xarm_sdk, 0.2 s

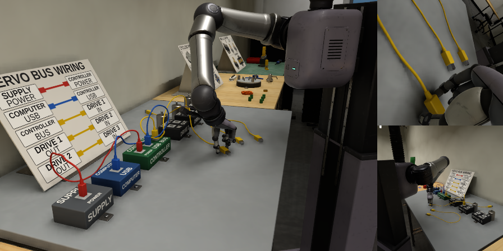R 329 2 833, 0 0 -100, -85 -53 0, 17, tips 13 19 104, 13 60 105, 5 37 57, -8 34 52. Base. Camera 598 886 1209, -17 -93 -31, -98 18 0
arm.set_servo_cartesian([329.3, 2.0, 833.2, 180.0, 0.2, -57.8])
arm.set_gripper_position(175)
arm.move_thumb(12.7, 19.3, 104.5)
arm.move_index(13.2, 59.8, 105.2)
arm.move_middle(5.3, 37.2, 57.3)
arm.move_ring(-8.3, 34.3, 52.0)
base.move(0.0, 0.0, 0.0)

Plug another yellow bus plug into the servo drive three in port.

arm.set_servo_cartesian([328.9, 1.7, 836.7, 180.0, 0.2, -57.8])
arm.set_gripper_position(186)
arm.move_thumb(12.8, 18.0, 104.5)
arm.move_index(13.0, 60.2, 105.1)
arm.move_middle(5.3, 36.9, 60.6)
arm.move_ring(-8.3, 34.3, 55.0)
